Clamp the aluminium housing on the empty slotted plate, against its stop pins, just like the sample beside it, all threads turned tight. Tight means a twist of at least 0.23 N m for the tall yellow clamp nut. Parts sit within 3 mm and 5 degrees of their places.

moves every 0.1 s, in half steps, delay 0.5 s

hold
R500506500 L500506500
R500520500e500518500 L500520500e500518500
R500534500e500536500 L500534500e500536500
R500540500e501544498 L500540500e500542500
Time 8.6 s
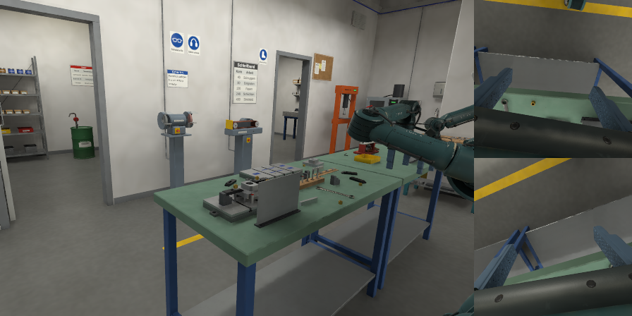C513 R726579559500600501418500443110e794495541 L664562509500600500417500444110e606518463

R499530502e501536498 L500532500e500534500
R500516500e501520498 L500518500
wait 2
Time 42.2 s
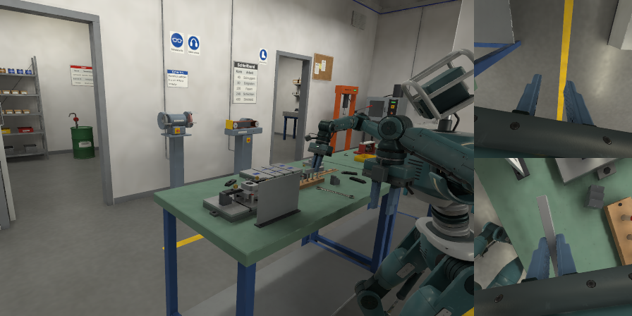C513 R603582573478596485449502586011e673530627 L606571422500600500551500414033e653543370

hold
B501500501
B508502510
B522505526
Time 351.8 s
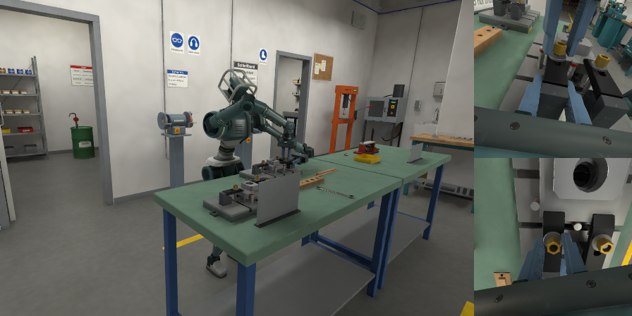C513 R587598680499600500412499547026e522510664 L594607688427521435433499575030e610588794

R500500500503388499500e498520484
R502500501501388498500
R502500501500388500500
R500500500500388500500
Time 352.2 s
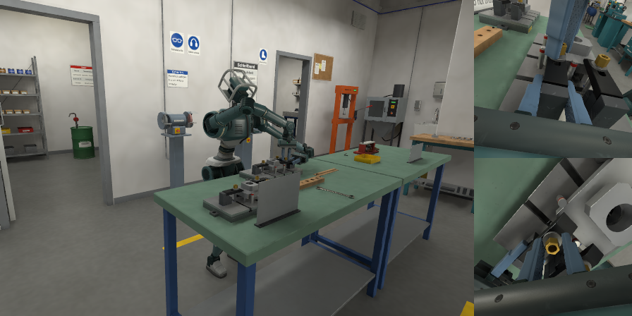C513 R587598680500600500404500473026e521515659 L594607688427521435433499575030e610588794

R500500500501388498500
R500500500503388499500
R500500500502388501500e498514492
R500500500500388500500
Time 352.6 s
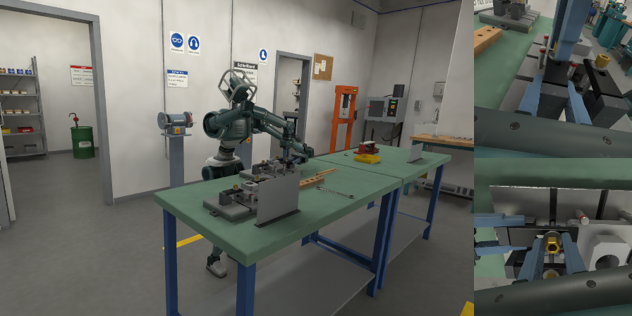C513 R587598680500600500454500411026e521519655 L594607688427521435433499575030e610588794

R499500502501388498500
R500500500501386498500
R500500500500388500500
R500500500500388500500
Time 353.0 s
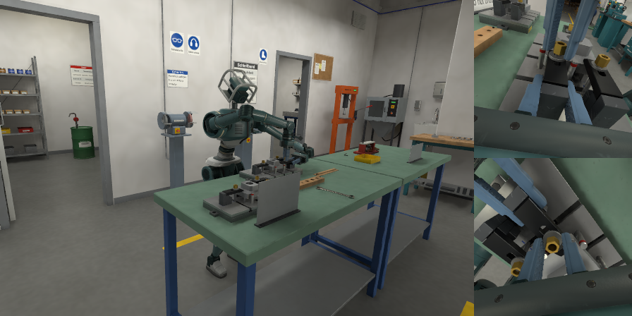C513 R587598680500600500534501406026e520525652 L594607688427521435433499575030e610588794

R500500500502388501500
R500500500502388501500e499510497
R502500501501388498500
R500500500501388498500
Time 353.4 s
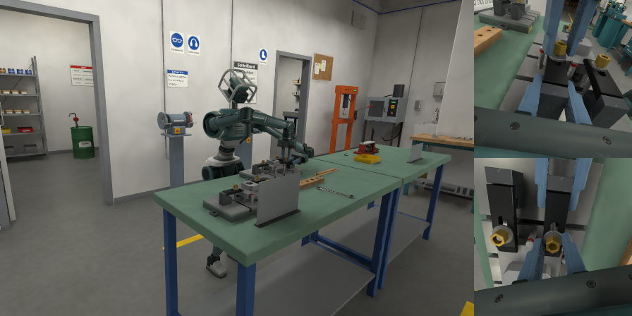C513 R587598680500600500592500461026e520528650 L594607688427521435433499575030e610588794

R500500500500390500500
R500500500500400500500
R500500500500414500500
R500500500500448500500
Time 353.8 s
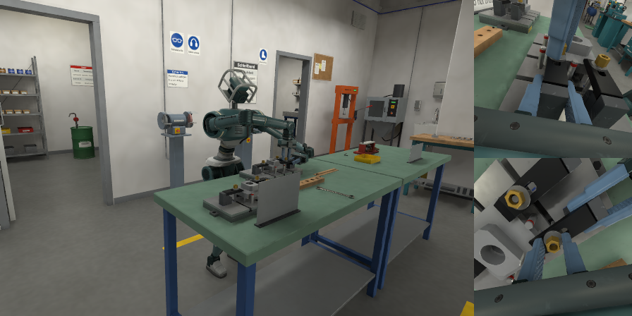C513 R587598680499600500595501531026e520532649 L594607688427521435433499575030e610588794

hold
hold
R500500500500500500474
hold
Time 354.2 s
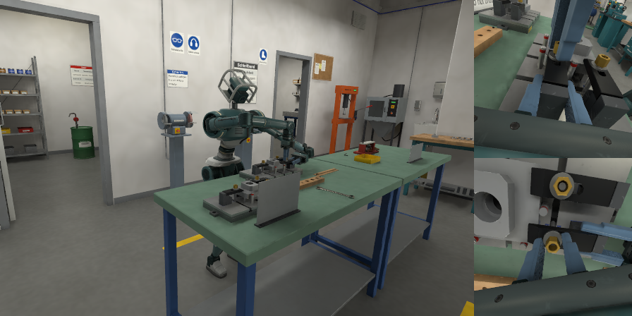C513 R587598680500600500538500592026e520535648 L594607688427521435433499575030e610588794

hold
hold
R500500500500506500500
R500500500500536500500e501490503
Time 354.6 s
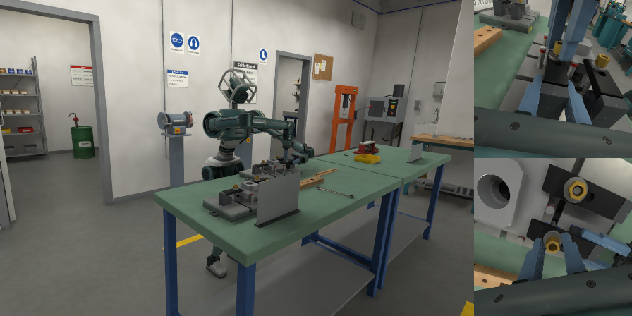C513 R587598680500600500524500597025e520535648 L594607688427521435433499575030e610588794

R500500500500568500500
R500500500500594500500
R500500500500608500500
R500500500499614502500
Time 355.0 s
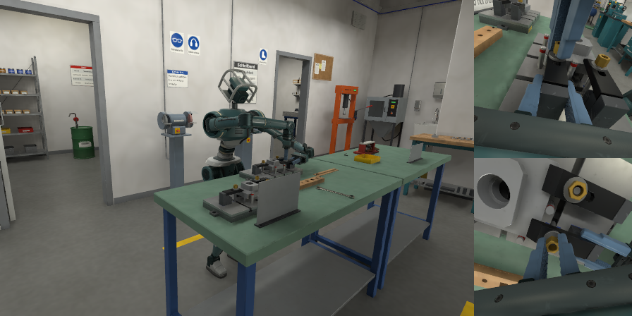C513 R587598680500600500524500597016e520535648 L594607688427521435433499575030e610588794

R500500500499614502500e500480507
R500500500500614500500
R500500500498614499500
R500500500497614501500
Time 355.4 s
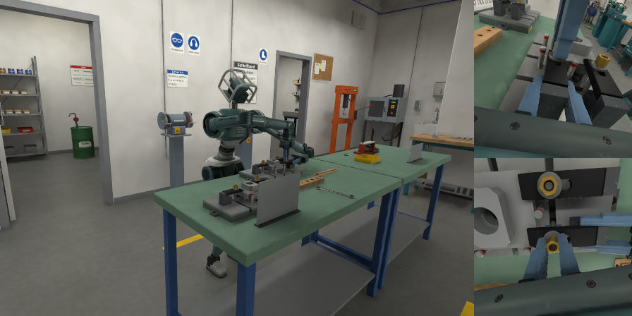C513 R587598680500600500563500578016e520534648 L594607688427521435433499575030e610588794

R500500500499614502500
R500500500500616500500
R498500499498616499500e499476509
R500500500497614501500
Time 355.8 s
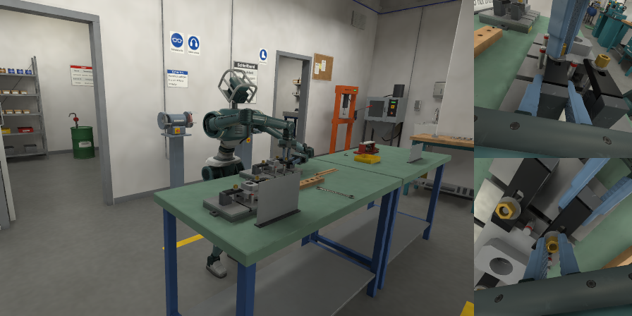C513 R587598680500600500600500496016e520530649 L594607688427521435433499575030e610588794

R500500500499614502500
R501500498499616502500
R498500499497616501500
R498500499497614501500
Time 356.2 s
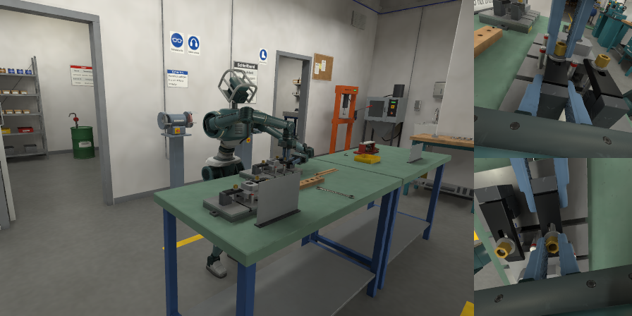C513 R587598680500600501564501423016e520528651 L594607688427521435433499575030e610588794

R498500499497614501500e501472517
R499500497499614502500
R499500497499616502500
R498500499499614502500
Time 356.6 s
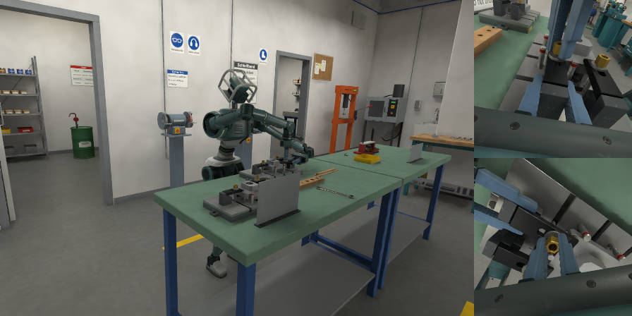C513 R588598680500600501485501401016e521523653 L594607688427521435433499575030e610588794

R498500499496614502500
R498500499496614502500e505470532
R498500499498614503500
R499500497498602503500
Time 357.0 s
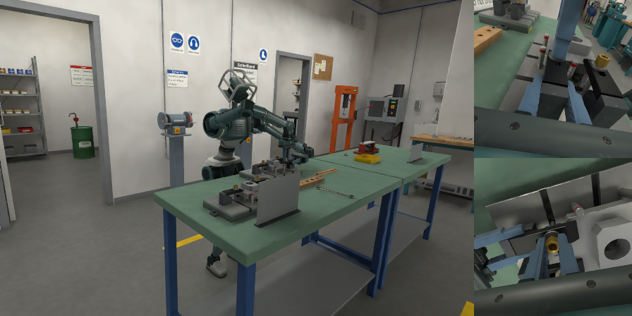C513 R587598680500600501417501445016e521518656 L594607688427521435433499575030e610588794

R499500497498586503500
R498500499497552501500
R497500498497520501500
hold
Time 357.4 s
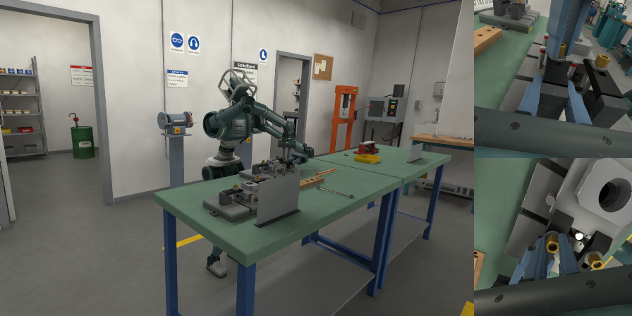C513 R588598681501600501403500525016e521513660 L594607688427521435433499575030e610588794

hold
R498500499499498502510
hold
hold
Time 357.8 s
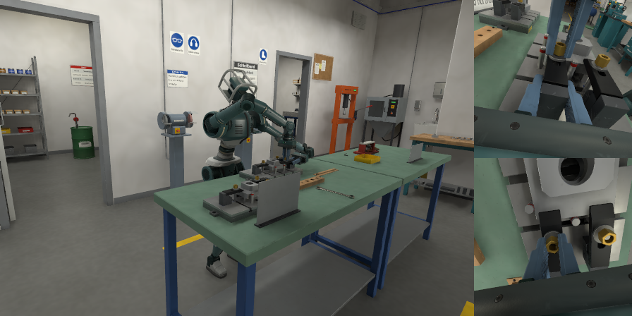C513 R588598681501600501428500569016e522510665 L594607688427521435433499575030e610588794

hold
hold
R500498500500488500500
R500498500500474500500
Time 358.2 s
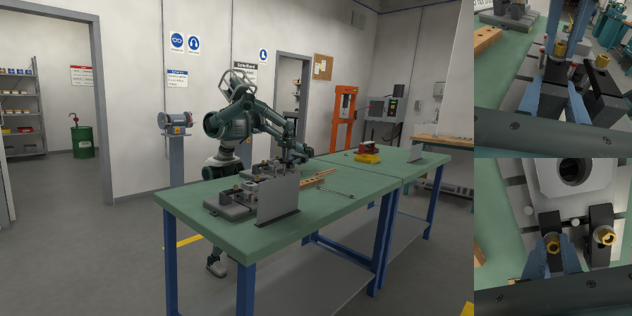C513 R587599680500600501428500569025e522509665 L594607688427521435433499575030e610588794

R500500500500450500500
R500500500500426500500
R500500500502406501500
R500500500502394501500
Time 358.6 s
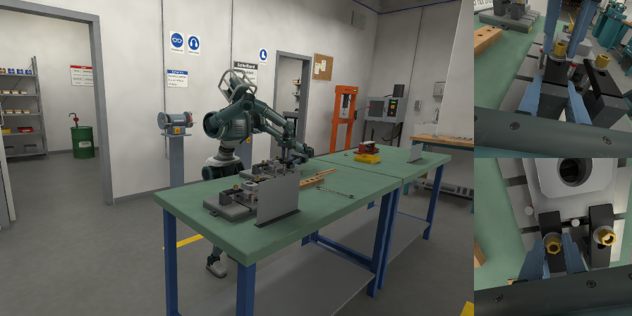C513 R587598680500600500427500569026e522509665 L594607688427521435433499575030e610588794

R500500500501388498500
R500500500501388498500
R500500500501388498500
R502500501500388500500e500520486
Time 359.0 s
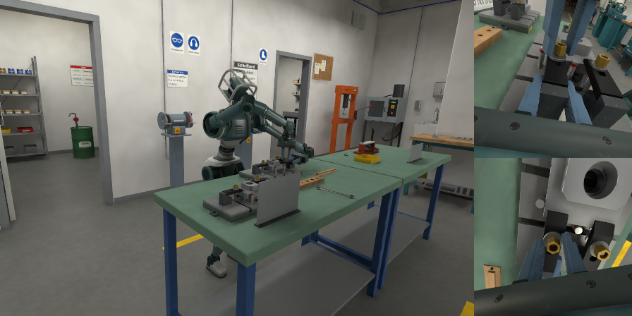C513 R587598680500600500405500532026e522511662 L594607688427521435433499575030e610588794

R500500500500388500500
R500500500503388499500
R500502500503388499500
R500500500501388498500e499516490
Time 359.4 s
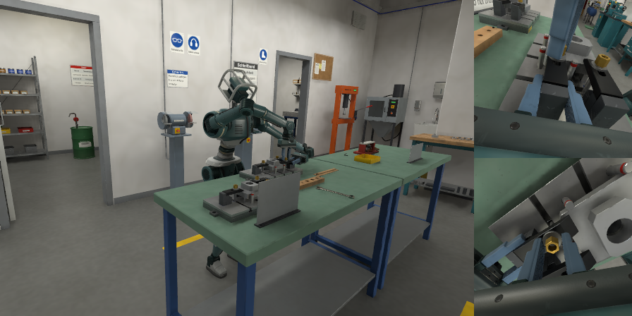C513 R587598680500600500411500454026e521517657 L594607688427521435433499575030e610588794

R500500500500386500500
R499500502500386500500
R500500500500388500500
R500500500501388498500
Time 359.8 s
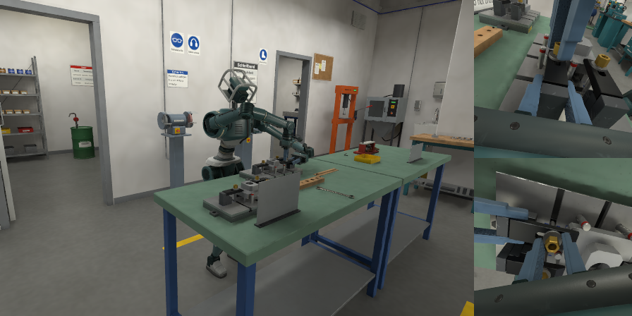C513 R587598680500600500473500404026e521522654 L594607688427521435433499575030e610588794

R500500500503388499500
R500500500502388501500e501514496
R500500500500388500500
R502500501501386498500
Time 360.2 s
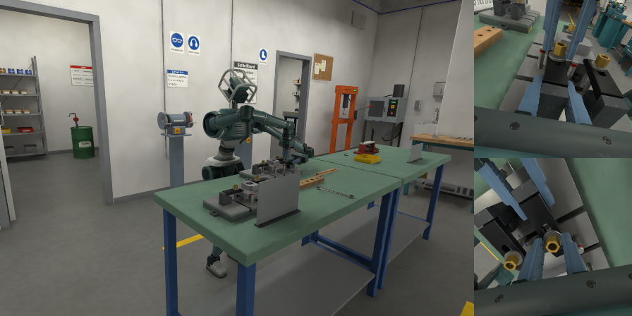C513 R587598680500600500553500415026e520526651 L594607688427521435433499575030e610588794

R500500500500386500500
R500500500500388500500
R500500500500388500500e499508497
R500500500502390501500
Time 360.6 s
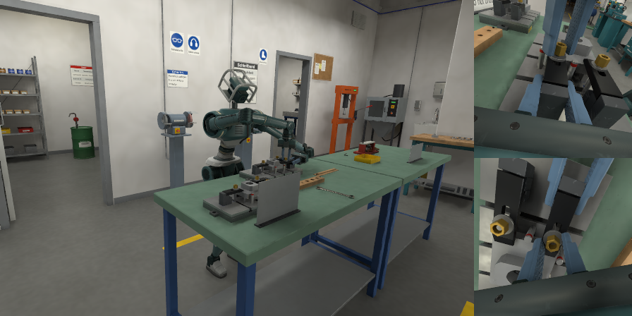C513 R587598680500600500598500480026e520530649 L594607688427521435433499575030e610588794

R500500500502400501500
R500500500501416498500
R500500500501448498500
R500500500500480500500
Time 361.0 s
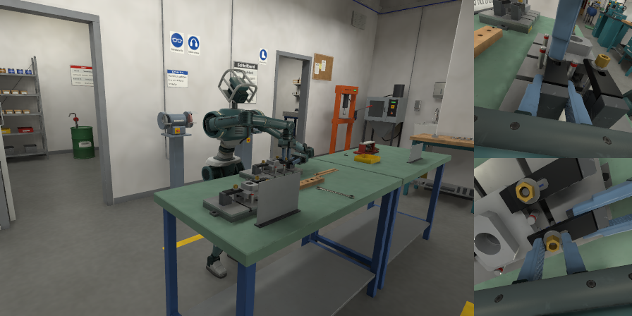C513 R587598680500600500581500558026e520533648 L594607688427521435433499575030e610588794

hold
R500500500500500500474
hold
hold
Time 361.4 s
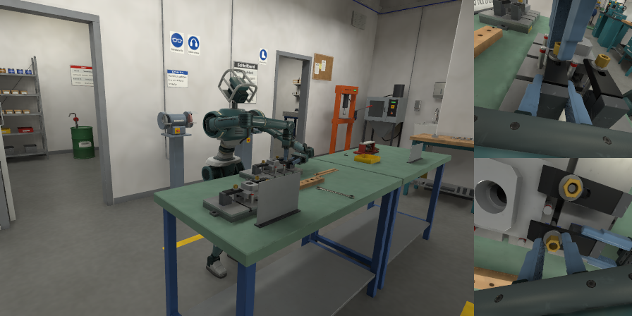C513 R587598680500600500532500595026e520535648 L594607688427521435433499575030e610588794

hold
R500500500500506500500
R500500500500536500500
R500500500499570502500
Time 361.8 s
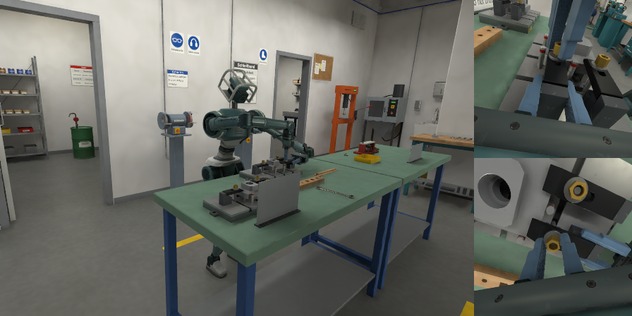C513 R587598680500600500523500597018e520535648 L594607688427521435433499575030e610588794

R500500500499594502500e501484506
R500500500500608500500
R500500500498614499500
R500500500499616502500
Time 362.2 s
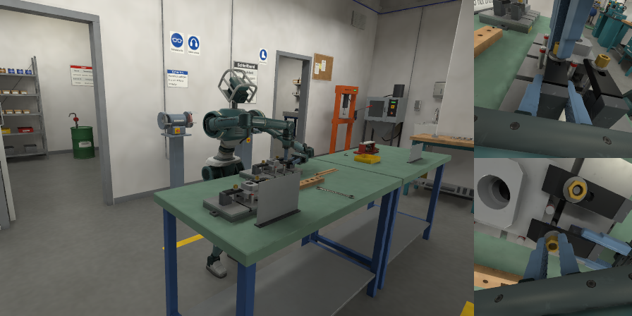C513 R587598680500600500528500596016e520535648 L594607688427521435433499575030e610588794

R500500500499614502500
R500500500498614499500e498480506
R500500500498616499500
R500500500499614502500
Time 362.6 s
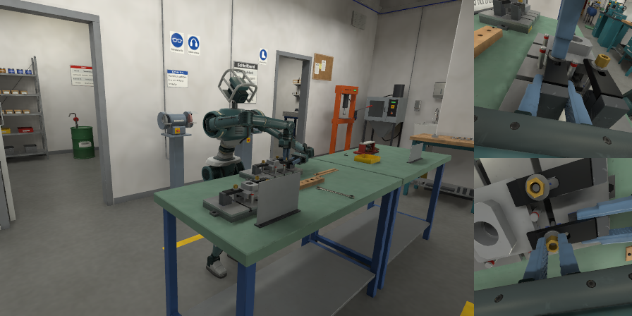C513 R587598680500600500583500556016e520533648 L594607688427521435433499575030e610588794

R500500500499614502500
R498500499499614502500
R498500499498616499500e501476510
R498500499497616501500
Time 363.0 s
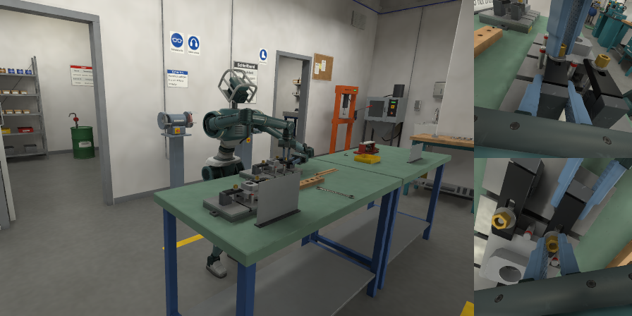C513 R587598680500600500597500475016e520530649 L594607688427521435433499575030e610588794

R498500499499614502500
R498500499499616502500
R498500499499616502500
R500500500498614503500e504476519
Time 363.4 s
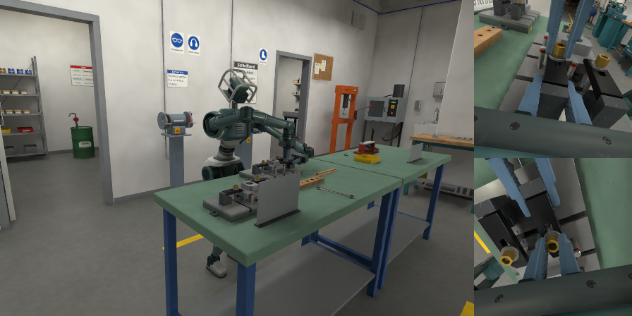C513 R587598680500600501547501412016e520527651 L594607688427521435433499575030e610588794

R498500499498614503500
R498500499499614502500
R498500499499614502500
R498500499498614503500
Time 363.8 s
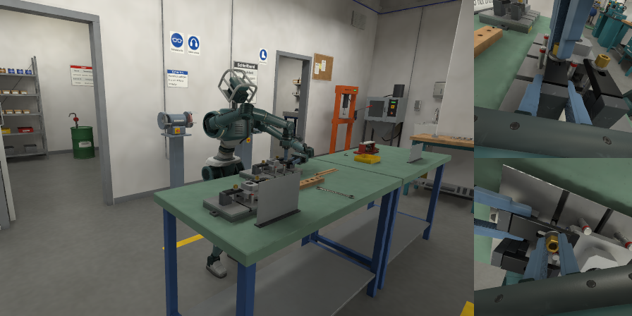C513 R587598680501600501465501406016e520522653 L594607688427521435433499575030e610588794

R498500499498614503500e506472530
R498500499498614503500
R498500499497604501500
R498500499497588501500
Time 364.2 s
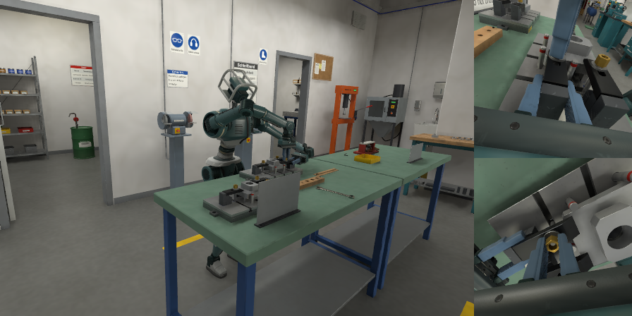C513 R587598680501600501407501463016e521518656 L594607688427521435433499575030e610588794

R499500497499552502500
hold
R499500497499502502500
R498500499
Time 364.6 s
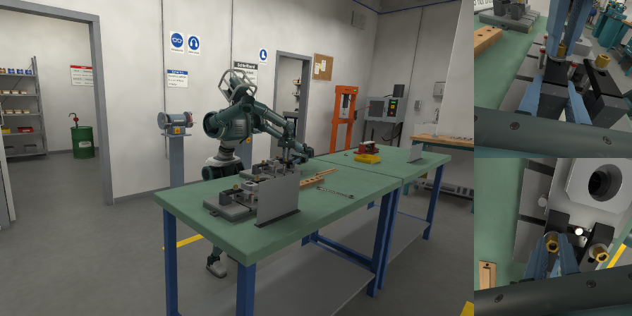C513 R588598681500600501410500543016e522512661 L594607688427521435433499575030e610588794

R498500499499500502510
hold
hold
hold
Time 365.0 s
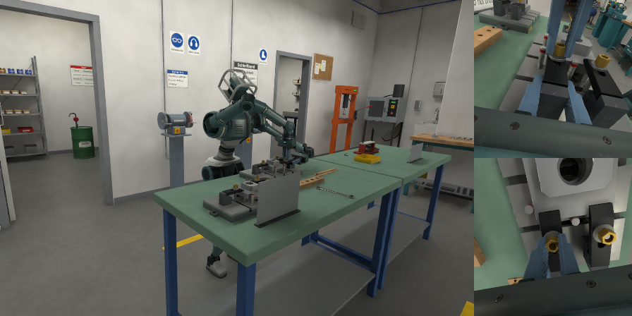C513 R588598680500600501428500569016e522510664 L594607688427521435433499575030e610588794

R500500500500496500500
R500500500500488500500
R500500500500474500500
R500500500500450500500
R500500500500426500500
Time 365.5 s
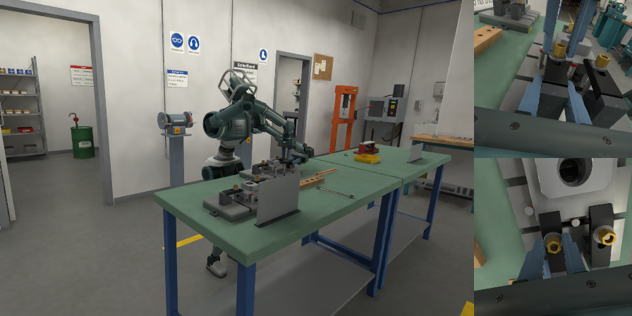C513 R587598680500600501428499570026e522510664 L594607688427521435433499575030e610588794

R502500501501406498500
R500500500501394498500
R500500500501390498500
R499500502500388500500
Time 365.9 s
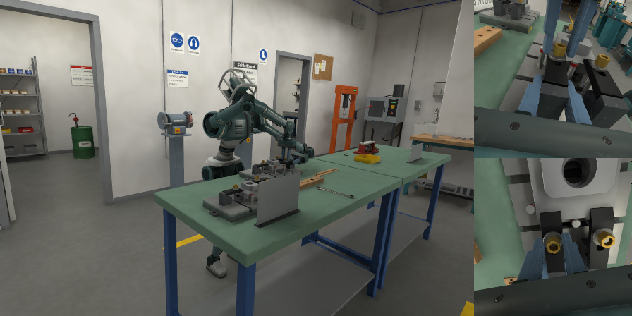C513 R587598680500600500422499562026e522510664 L594607688427521435433499575030e610588794

R500500500500388500500
R500500500501388498500
R500500500503388499500e499518487
R500500500502386501500
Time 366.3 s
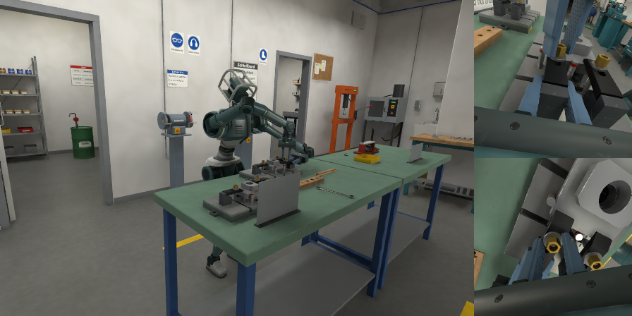C513 R587598680500600500400500503026e521515659 L594607688427521435433499575030e610588794

R502500501500388500500
R500500500501388498500
R500500500501388498500
R500500500500388500500
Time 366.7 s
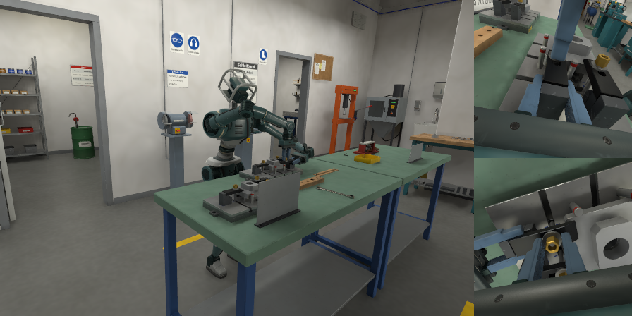C513 R587598680500600500429500429026e521520655 L594607688427521435433499575030e610588794

R500500500500388500500
R500500500503388499500e500514493
R500500500503388499500
R500500500500388500500
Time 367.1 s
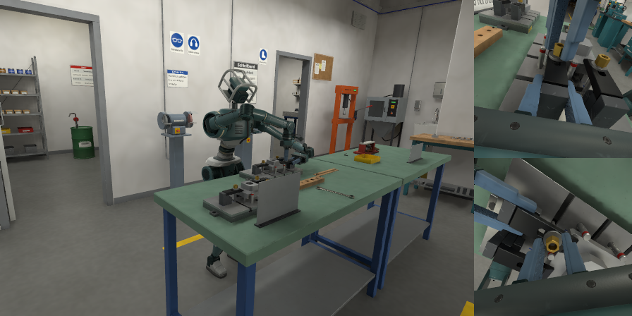C513 R587598680500600500494500400026e521524652 L594607688427521435433499575030e610588794

R500500500500388500500
R502500501501388498500
R500500500501388498500
R499500502500388500500e501508498
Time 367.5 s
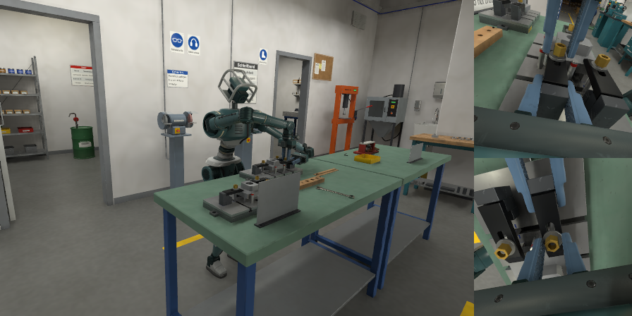C513 R587598680500600500576500435026e520528650 L594607688427521435433499575030e610588794

R500500500500388500500
R500500500502390501500
R500500500502400501500
R500500500500414500500
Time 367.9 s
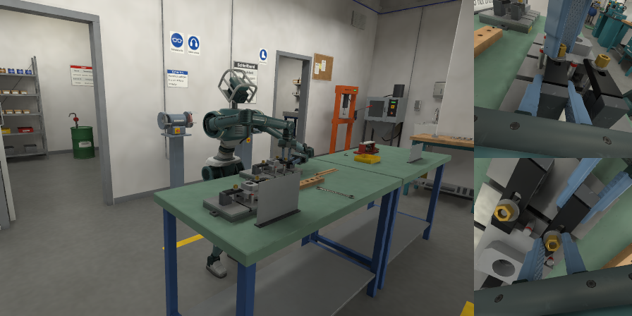C513 R587598680500600500599500511026e520532649 L594607688427521435433499575030e610588794

R500500500500448500500
R500500500
hold
R500500500500500500474
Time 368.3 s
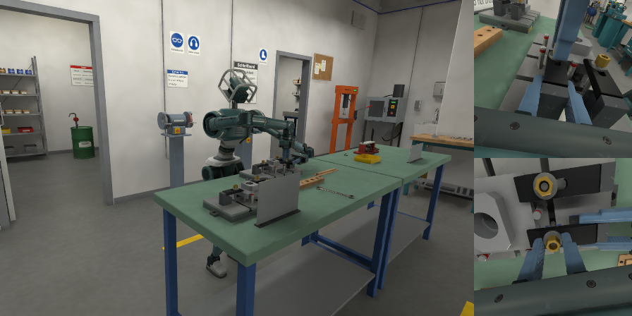C513 R587598680500600500560500580026e520534648 L594607688427521435433499575030e610588794

hold
hold
hold
R500500500500506500500
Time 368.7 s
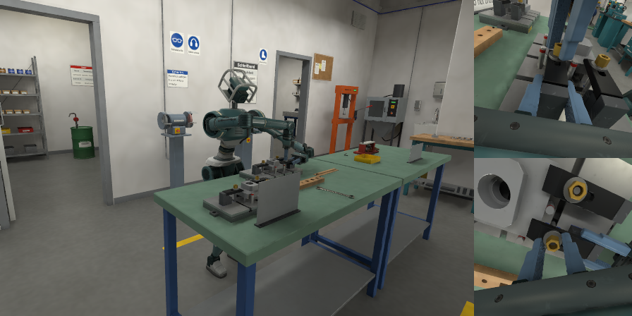C513 R587598680499600500524500597026e520536648 L594607688427521435433499575030e610588794

R500500500500536500500
R500500500498570499500e501488503
R500500500498594499500
R500500500500608500500
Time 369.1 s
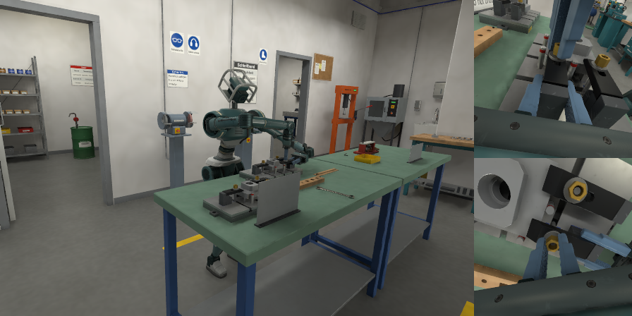C513 R587598680499600500523500597016e520536648 L594607688427521435433499575030e610588794

R500500500500614500500
R500500500499614502500e500482507
R500500500499614502500
R500500500499614502500
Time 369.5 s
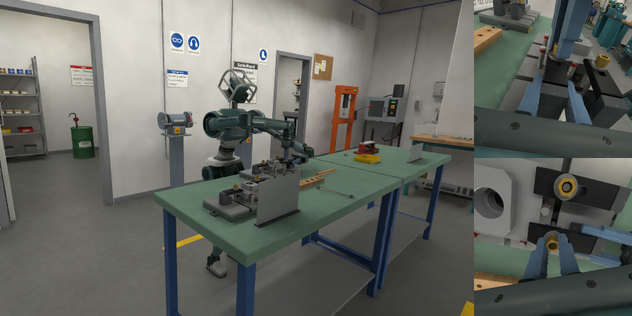C513 R587598680500600500547500588016e520535648 L594607688427521435433499575030e610588794

R498500499499616502500
R498500499497616501500
R498500499497616501500e502480508
R498500499499616502500
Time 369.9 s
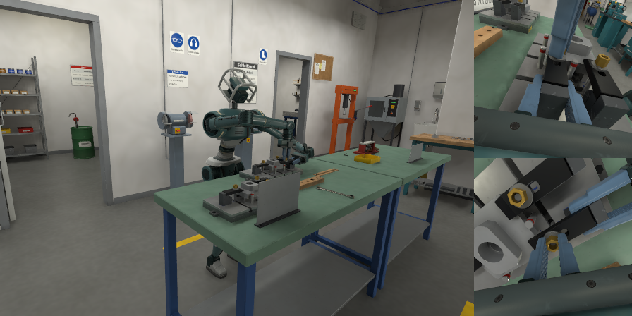C513 R587598680500600500593500537016e520532649 L594607688427521435433499575030e610588794

R498500499499614502500
R498500499499614502500e503476514
R498500499498614503500
R498500499498614503500
